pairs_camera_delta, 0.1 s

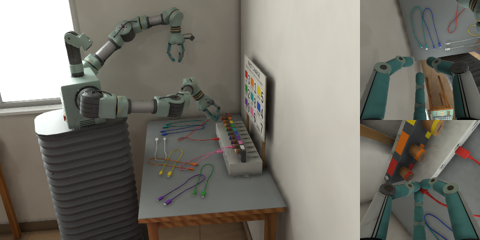R 197 -11 2007, 60 73 32, -80 57 20, 5, tips 0 -8 142, 11 3 144, -12 4 144. L -13 -345 2076, 7 92 39, 37 34 -86, 30, tips 0 23 147, 20 -11 147, -20 -11 147. Camera 902, -7 -92 -39

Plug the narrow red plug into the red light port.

R: position x=+4 y=-1 z=+0 grip=-5 thumb thumb_x=+0 thumb_y=+7 thumb_z=-4 index index_x=-16 index_y=-4 index_z=-9 middle middle_x=+17 middle_y=-5 middle_z=-9 | L: position x=+0 y=+0 z=+0 rotation rx=+0.1 ry=+0.0 rz=+0.0 grip=+1 thumb thumb_x=+0 thumb_y=+0 thumb_z=+0 index index_x=+1 index_y=+0 index_z=+0 middle middle_x=+0 middle_y=+0 middle_z=+0
